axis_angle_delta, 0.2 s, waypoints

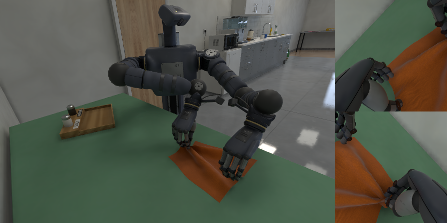R 545 21 42, 0 0 -100, 78 -63 0, 0, tips 16 42 122, 22 54 126, 4 53 124, -12 49 122, -28 50 109. L 684 144 46, 0 0 -100, -52 86 0, 53, tips 15 -13 124, 21 -80 125, 4 -81 125, -13 -81 122, -27 -83 109. Base. Camera 1077 -48 444, -90 0 -43, 4 100 -7

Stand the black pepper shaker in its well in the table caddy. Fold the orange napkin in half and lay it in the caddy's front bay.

right position: 0.0 0.0 0.0; thumb: 0.1 1.3 -0.5; index: -0.2 -1.3 -0.5; middle: 0.0 -0.1 -0.1; ring: 0.0 0.0 0.0; little: 0.0 0.0 0.0
left position: -0.2 0.0 -1.2; gripper: 5.3; thumb: -0.1 0.0 0.0; index: 0.0 0.0 0.0; middle: 0.0 0.0 0.0; ring: 0.0 0.0 0.0; little: -0.1 0.1 0.1
base: 0.0 0.0 0.0
